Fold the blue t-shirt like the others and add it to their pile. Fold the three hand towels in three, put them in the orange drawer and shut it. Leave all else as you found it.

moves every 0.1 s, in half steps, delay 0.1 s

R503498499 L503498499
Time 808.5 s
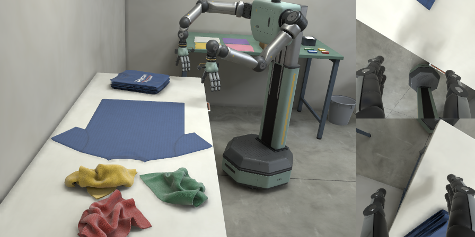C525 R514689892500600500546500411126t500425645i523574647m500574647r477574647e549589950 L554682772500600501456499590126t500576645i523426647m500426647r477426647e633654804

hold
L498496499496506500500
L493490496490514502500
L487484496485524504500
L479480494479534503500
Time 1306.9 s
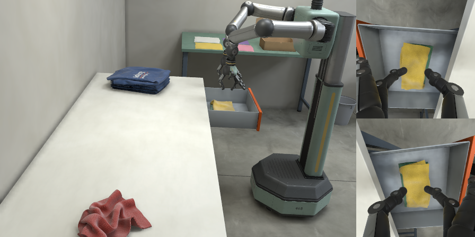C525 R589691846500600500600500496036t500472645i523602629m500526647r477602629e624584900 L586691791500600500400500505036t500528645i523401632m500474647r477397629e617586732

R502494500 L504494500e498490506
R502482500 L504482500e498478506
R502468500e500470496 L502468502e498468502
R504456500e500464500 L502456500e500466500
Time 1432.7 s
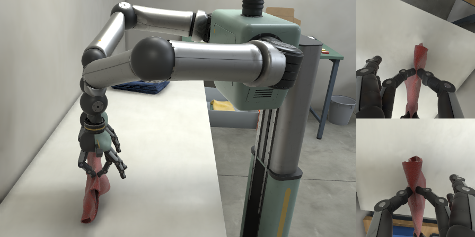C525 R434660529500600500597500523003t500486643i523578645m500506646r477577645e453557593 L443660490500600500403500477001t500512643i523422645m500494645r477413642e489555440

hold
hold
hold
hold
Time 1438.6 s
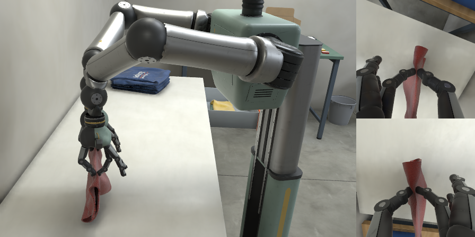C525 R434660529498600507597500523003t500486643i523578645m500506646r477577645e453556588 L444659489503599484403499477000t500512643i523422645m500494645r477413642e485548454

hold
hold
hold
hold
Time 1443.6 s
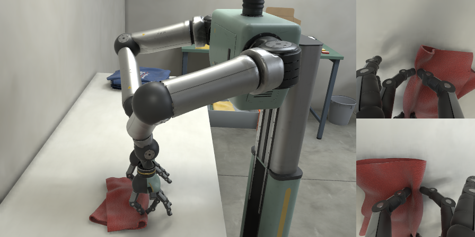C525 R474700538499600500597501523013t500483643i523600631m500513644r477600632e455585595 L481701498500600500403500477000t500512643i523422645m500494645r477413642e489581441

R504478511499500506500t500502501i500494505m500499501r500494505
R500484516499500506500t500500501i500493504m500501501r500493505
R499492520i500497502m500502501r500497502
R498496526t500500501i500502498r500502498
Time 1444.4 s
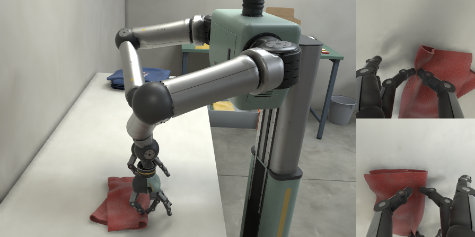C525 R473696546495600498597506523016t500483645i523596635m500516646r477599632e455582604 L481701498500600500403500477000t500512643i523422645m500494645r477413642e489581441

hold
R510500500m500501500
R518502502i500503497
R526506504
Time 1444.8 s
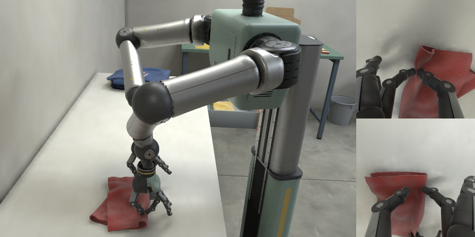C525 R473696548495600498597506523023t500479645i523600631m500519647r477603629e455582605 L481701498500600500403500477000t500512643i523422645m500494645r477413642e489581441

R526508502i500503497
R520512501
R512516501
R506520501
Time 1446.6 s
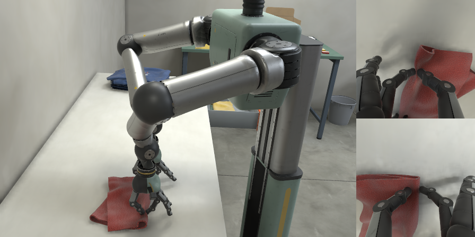C525 R478703548493600498597507523014t500483644i523599632m500514647r477603629e456588604 L481701498500600500403500477000t500512643i523422645m500494645r477413642e489581441

R504508501m500495500
R502508500m500495500
Rm500494500
Rm500494499
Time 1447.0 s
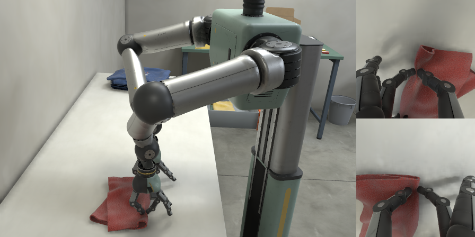C525 R477703548494600498597507523009t500483644i523599632m500509647r477603629e456588604 L481701498500600500403500477000t500512643i523422645m500494645r477413642e489581441

Rm500493499
Rm500493499
Rm500493499
Rt500508498i500502498m500483492r500498502
Rt500518493i500499500m500470480r500495504
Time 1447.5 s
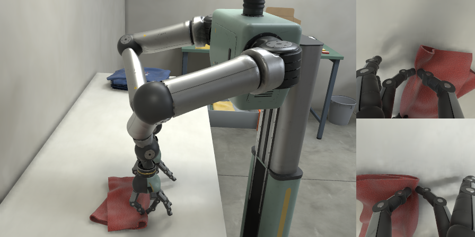C525 R478703548494600498597507523006t500482644i523599632m500506648r477603629e456588604 L481701498500600500403500477000t500512643i523422645m500494645r477413642e489581441

Rt500526488i500496503m500461470r500492506
Ri500495504m500464472r500493505
Ri500496503r500494505
Ri500497502r500493504
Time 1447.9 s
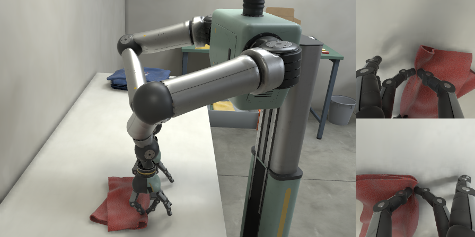C525 R477703548494600498597507523001t500484643i523592638m500503646r477595635e456588604 L481701498500600500403500477000t500512643i523422645m500494645r477413642e489581441

Rr500493504
Rr500493504
Ri500501499r500493504
Rr500494504
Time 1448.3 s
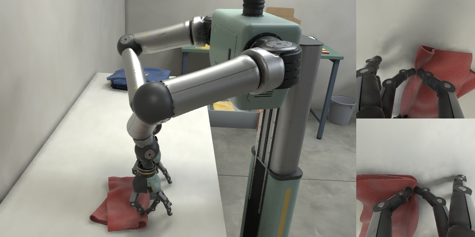C525 R477703548494600498597507523001t500484643i523587641m500503646r477588640e456588604 L481701498500600500403500477000t500512643i523422645m500494645r477413642e489581441

Rr500493504
Ri500503498r500493503
Rr500495502
hold
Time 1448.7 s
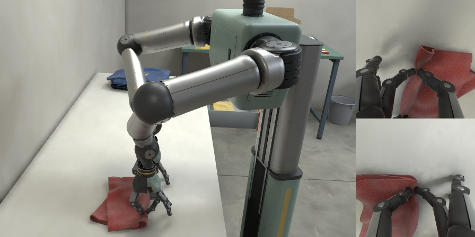C525 R477703548494600498597507523001t500484643i523585643m500503646r477579644e456588604 L481701498500600500403500477000t500512643i523422645m500494645r477413642e489581441

hold
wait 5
R498498500501500496500 L498490500
R492488498 L496480499
R486474497501500496500 L492468498
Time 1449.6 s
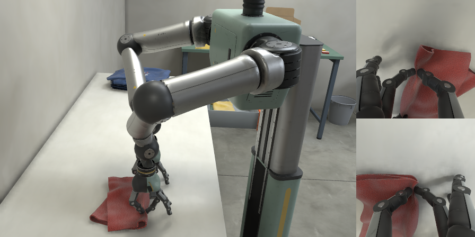C525 R477703547495600498597505523001t500484643i523586642m500503646r477578645e456588604 L480699498500600500403500477000t500512643i523422645m500494645r477413642e489580441

R481458495501500496500 L489458495
R475446494501500494500 L485448494
R469438491501500494500e492450500 L481440495
R465434490503500497500 L475438494
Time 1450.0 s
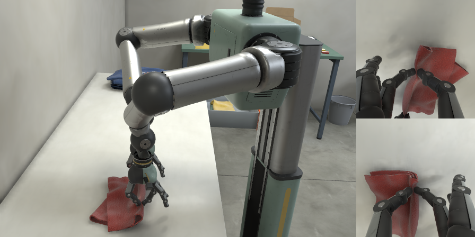C525 R472693546498600499597502523001t500484643i523586642m500503646r477578645e455582605 L477690497500600500403500477000t500512643i523422645m500494645r477413642e489574439

R465436490 L473440494
R479460495500500498500 L482462496
R494486499
hold
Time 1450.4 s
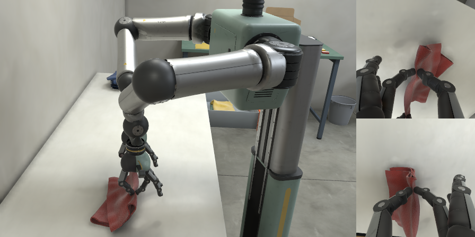C525 R466683545500600500597500523001t500484643i523586642m500503646r477578645e454572606 L472680496500600500403500477000t500512643i523422645m500494645r477413642e490566437

hold
hold
hold
hold
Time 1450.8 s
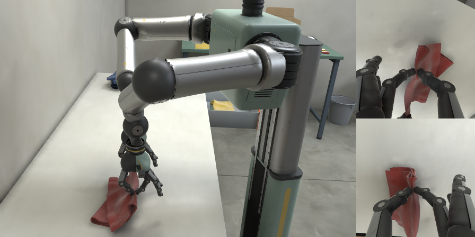C525 R466683545500600500597500523001t500484643i523586642m500503646r477578645e454572606 L472680496500600500403500477000t500512643i523422645m500494645r477413642e490566437

hold
R502500499
hold
R502500500
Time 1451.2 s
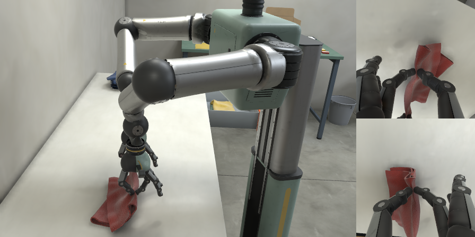C525 R466683545500600500597500523001t500484643i523586642m500503646r477578645e454572606 L472680496500600500403500477000t500512643i523422645m500494645r477413642e490566437

hold
hold
hold
hold
hold
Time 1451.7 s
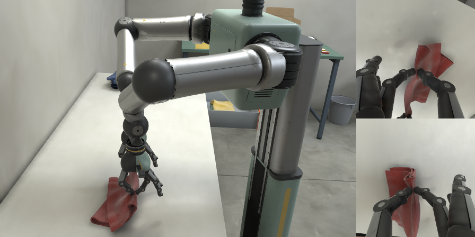C525 R466683545500600500597500523001t500484643i523586642m500503646r477578645e454572606 L472680496500600500403500477000t500512643i523422645m500494645r477413642e490566437

hold
hold
hold
R484470496 L487472495
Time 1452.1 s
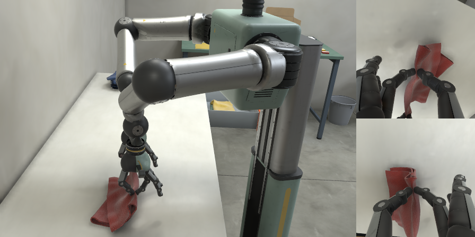C525 R466683545500600500597500523001t500484643i523586642m500503646r477578645e454572606 L472680496500600500403500477000t500512643i523422645m500494645r477413642e490566437

R465442490 L471446491e503458495
R456430488 L463434491
R457434490 L465436492
R457432490 L465436492
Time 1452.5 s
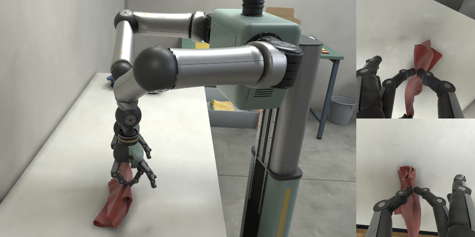C525 R458672543500600500597500523001t500484643i523586642m500503646r477578645e454566607 L466670494500600500403500477000t500512643i523422645m500494645r477413642e490559437

R458430488 L467434490
R462430489e503454495 L469434491
R465430490e504454493 L471434493
R465428490e506450493 L471432493
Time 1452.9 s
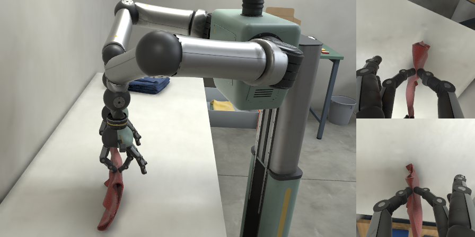C525 R448656541500600500597500523001t500484643i523586642m500503646r477578645e455554607 L457654492500600500403500477000t500512643i523422645m500494645r477413642e492549436

R465428490e509438486 L473432494
R469428493e511442488 L473432494
R469424493e512450494 L473430494
R473428492e512454491 L475434494
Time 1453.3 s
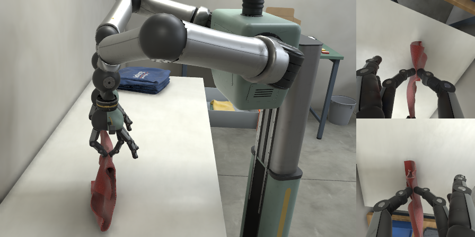C525 R440640539500600500597500523001t500484643i523586642m500503646r477578645e457541606 L451639491500600500403500477000t500512643i523422645m500494645r477413642e494540437

R475432494e516448485 L479438495e509456516
R479440495500500500500e516454485 L482444496e510448521
R482450496e511468488 L486454497e508460518
R488462497 L490466498
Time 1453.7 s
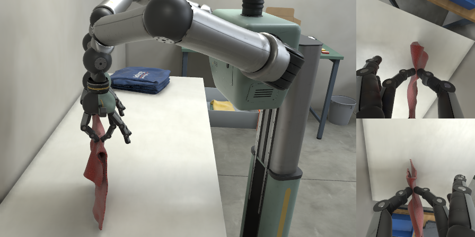C525 R436628538500600500597500523001t500484643i523587642m500503646r477578645e460533604 L447629490500600499403500477000t500512643i523422645m500494645r477413642e496533439

R492472498 L492476498
R499486498 L497486497
hold
hold
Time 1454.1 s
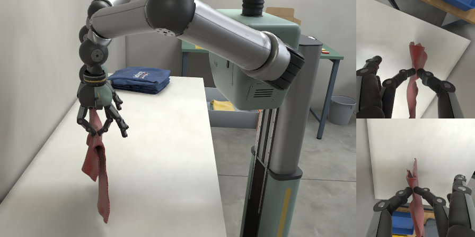C525 R434624537500600500597500523001t500484643i523587642m500503646r477578645e461530603 L445625490500600499403500477000t500512643i523422645m500494645r477413642e497529441

R502498500
hold
hold
hold
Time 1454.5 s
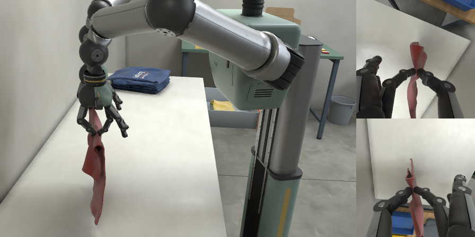C525 R434624537500600500597500523001t500485643i523587642m500503646r477578645e461530603 L445625490500600499403500477000t500512643i523422645m500494645r477413642e497529441

hold
hold
R504498501
hold
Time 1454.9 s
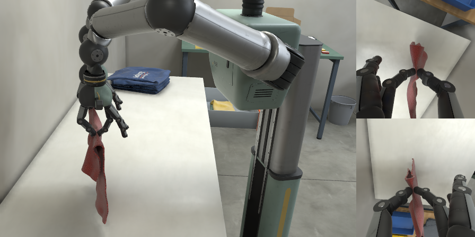C525 R434624537500600500597500523001t500484643i523587642m500503646r477578645e461530603 L445625489500600499403500477000t500512643i523422645m500494645r477413642e497529440

hold
hold
hold
hold
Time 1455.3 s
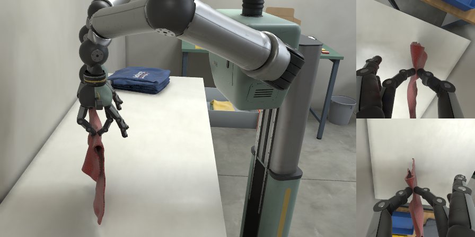C525 R434624537500600500597500523001t500485643i523587642m500503646r477578645e461530603 L445625490500600499403500477000t500512643i523422645m500494645r477413642e497529440

hold
hold
hold
hold
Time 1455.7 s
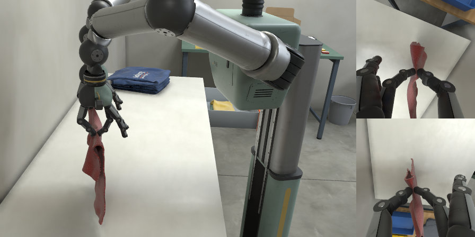C525 R434624537500600500597500523001t500485643i523587642m500503646r477578645e461530603 L445625489500600499403500477000t500512643i523422645m500494645r477413642e497529441

hold
hold
hold
hold
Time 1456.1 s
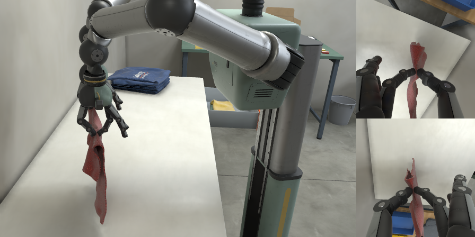C525 R434624537500600500597500523001t500485643i523587642m500503646r477578645e461530603 L445625489500600499403500477000t500512643i523422645m500494645r477413642e497529441

hold
hold
hold
hold
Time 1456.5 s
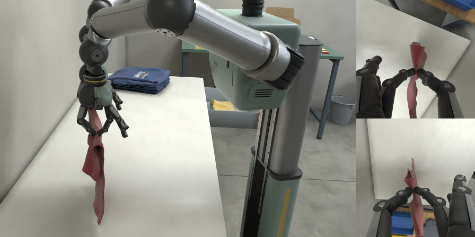C525 R434624537500600500597500523001t500485643i523587642m500503646r477578645e461530603 L445625489500600499403500477000t500512643i523422645m500494645r477413642e497529441

hold
Rt500523489
hold
hold
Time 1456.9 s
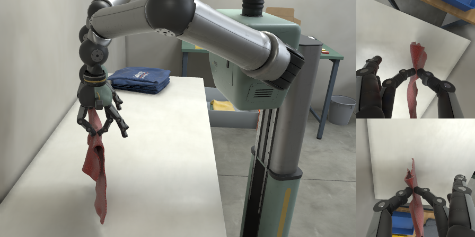C525 R434624537500600500597500523001t500485643i523587642m500503646r477578645e461530603 L445625489500600499403500477000t500512643i523422645m500494645r477413642e497529440

hold
hold
hold
hold
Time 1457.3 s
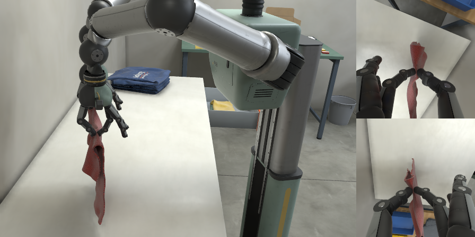C525 R434624537500600500597500523001t500485643i523587642m500503646r477578645e461530603 L445625489500600499403500477000t500512643i523422645m500494645r477413642e497529441

hold
hold
hold
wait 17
R494500499 L496500499
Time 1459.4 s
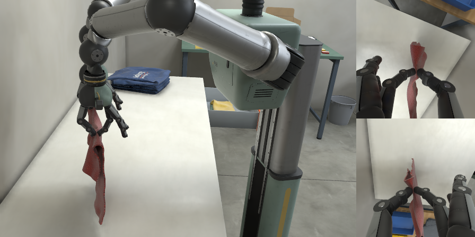C525 R434624537500600500597500523001t500485643i523587642m500503646r477578645e461530603 L445625489500600499403500477000t500512643i523422645m500494645r477413642e497529440

R486500497 L486500497
R477500495 L475500494
R467502492 L467500492
R459502490 L460502489
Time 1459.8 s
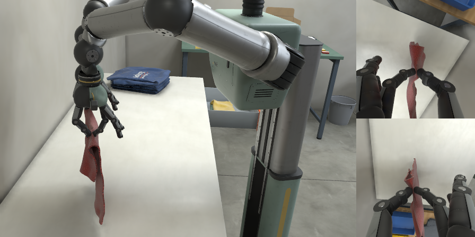C525 R429624536500600500597500523001t500485643i523587642m500503646r477578645e460530601 L441625489500600499403500477000t500512643i523422645m500494645r477413642e496530442

R456502488 L456502488
R454502487 L454500487
R453502489 L454500487
R457502490 L459502490
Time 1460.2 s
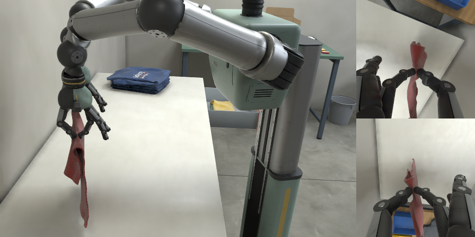C525 R418625533500600500597499523000t500485643i523587642m500503646r477578645e459533593 L429626486500600500403500477000t500512643i523422645m500494645r477413642e492532449

R465502492 L465502492
R475500494 L473498494
R484498496 L483498494
R492498498
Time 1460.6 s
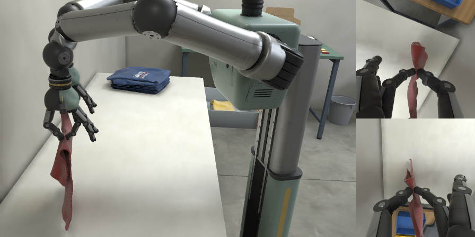C525 R411626532500600500597499523000t500485643i523587642m500503646r477578645e459534588 L422626484500600500403500477000t500512643i523422645m500494645r477413642e489534453

L502498500
hold
hold
hold
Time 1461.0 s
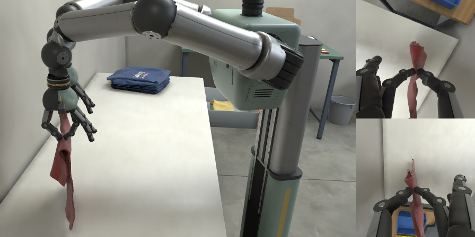C525 R410626532500600500597500523000t500485643i523587642m500503646r477578645e459535587 L422626484500600499403500477000t500512643i523422645m500494645r477413642e489534454

hold
hold
hold
hold
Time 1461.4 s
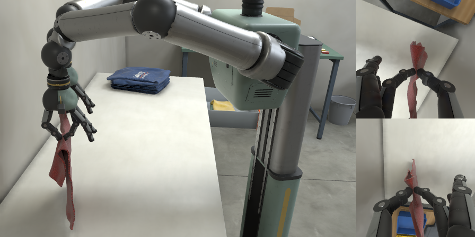C525 R410626532500600500597500523000t500485643i523587642m500503646r477578645e459535587 L422626484500600499403500477000t500512643i523422645m500494645r477413642e489534454

hold
hold
R508506502 L508506502
R514514503 L514516503
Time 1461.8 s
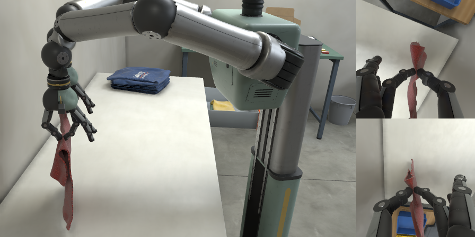C525 R411626532500600500597500523000t500485643i523587642m500503646r477578645e459535587 L422626484500600499403500477000t500512643i523422645m500494645r477413642e489534454

R521524505 L519526505
R527532506 L527530506
R535538510 L535536508
R541540510 L541540510
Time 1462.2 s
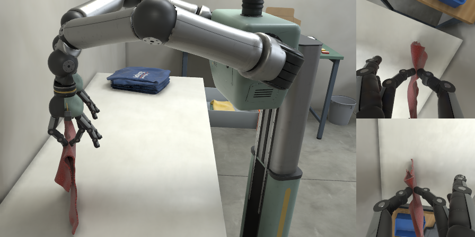C525 R415632533500600500597500523000t500485643i523587642m500503646r477578645e458537590 L426633485500600499403500477000t500512643i523422645m500494645r477413642e489536451

R545540510e495514521 L545540510e503514480
R547538511 L547538511
R548538513 L549538511
R549538511 L549540511
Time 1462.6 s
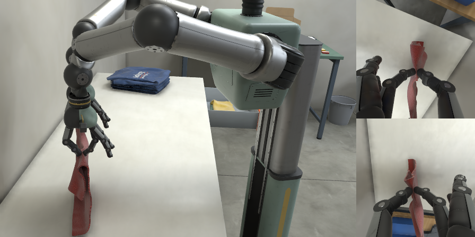C525 R424641535500600500597500523001t500485643i523587642m500503646r477578645e456540596 L435642487500600499403500477000t500512643i523422645m500494645r477413642e490539445

R547538511 L547538511
R547538511 L545538510
R546538513 L547538511
R547538511 L547538511
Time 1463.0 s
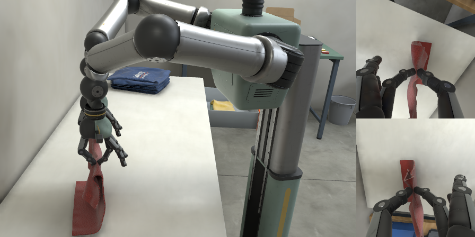C525 R434650537500600500597500523001t500485643i523587642m500503646r477578645e455544600 L445650490500600499403500477000t500512643i523422645m500494645r477413642e491544441

R549538511 L547538511
R547538511 L547538511
R547538511 L547538511
R546538513e498520501 L547538511e497520497
